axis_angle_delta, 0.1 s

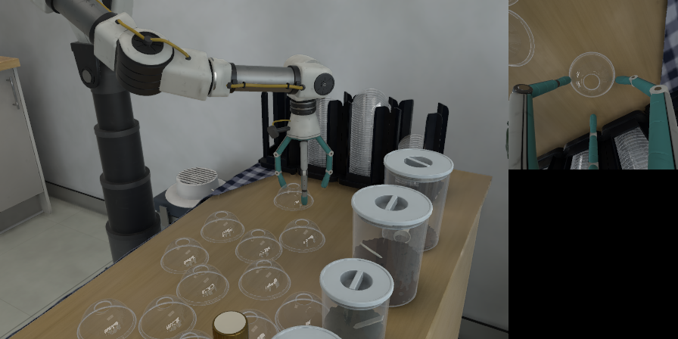R 533 93 23, 1 1 -100, -46 89 0, 102, tips 0 -57 199, 49 29 200, -50 29 200. Base. Camera 1008 -868 579, -49 76 -42, 85 52 -4

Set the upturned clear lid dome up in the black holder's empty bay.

position: 0.3 0.3 0.1; rotation: 0.88 -0.48 0.00 4.3; gripper: 10.2; thumb: 0.0 0.0 0.0; index: 0.1 0.0 0.0; middle: 0.0 0.0 0.0
base: 0.0 0.0 0.0
